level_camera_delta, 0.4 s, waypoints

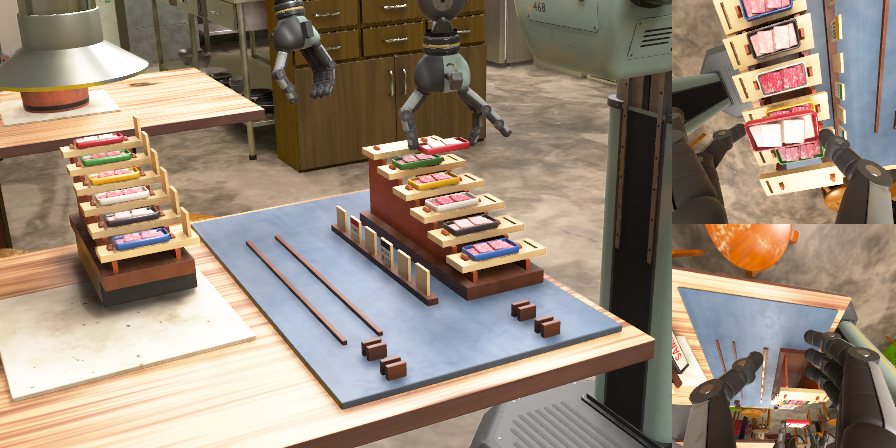R -78 383 1768, 15 97 -21, 80 0 60, 47, tips 0 -33 145, 23 31 147, 0 32 147, -23 32 146. L 158 411 1472, 0 100 0, -100 0 -8, 82, tips 0 49 144, 23 -104 128, 0 -51 146, -23 -104 128. Base. Camera 616, -2 35 94, 100 5 0

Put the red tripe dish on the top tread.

R500500500500500500501t500499500i500500500m500499500r500500500 L454491584500499500485t500488499i500500500m500517499r500500500 B500500500
